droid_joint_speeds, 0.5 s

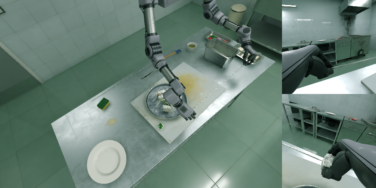R joints 25 18 57 48 -53 -15, 595 -350 143, -1 39 -92, 100 2 0, 41, tips 15 18 124, 23 74 126, 5 74 125, -13 68 122, -33 69 109. L joints 13 16 71 74 -39 -30, 587 261 163, 28 -59 -76, -94 0 -34, 0, tips 15 -40 124, 21 -51 126, 5 -48 124, -12 -43 56, -28 -41 51. Torso joints 731. Base. Camera 811 -794 1061, -49 25 -83, 59 80 -11

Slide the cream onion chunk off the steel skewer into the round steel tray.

[0.05, 0.05, -0.10, 0.09, 0.00, -0.09, 0.72, 0.000, 0.000, 0.000, 0.000, 0.000, 0.000, 0.000, 0.000, 0.000, 0.000, 0.000, 0.000, 0.000, 0.000, 0.000, 0.02, 0.05, -0.04, 0.09, -0.02, -0.05, 1.00, 0.000, 0.000, 0.000, 0.000, 0.000, 0.000, 0.000, 0.000, 0.000, 0.000, 0.000, 0.000, 0.000, 0.000, 0.000, 0.000, 0.000, 0.000, 0.000]
